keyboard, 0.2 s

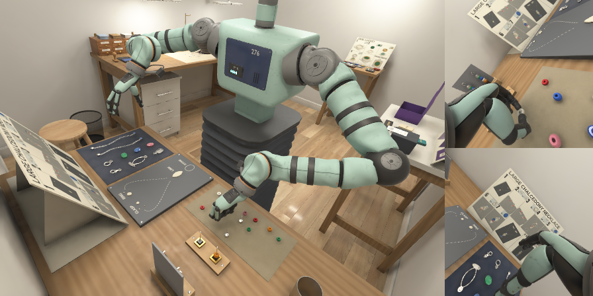R -282 363 702, 0 100 0, -69 0 -72, 81, tips 13 -10 103, 18 89 104, 3 90 105. L 57 562 437, 0 100 0, 84 0 54, 4, tips 15 -26 90, 15 -49 92, 5 -37 58. Base. Camera 582, 6 57 82, 99 -10 0

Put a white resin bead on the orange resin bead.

L> a3 r28 s30 q3 x3 index 0 1 -1
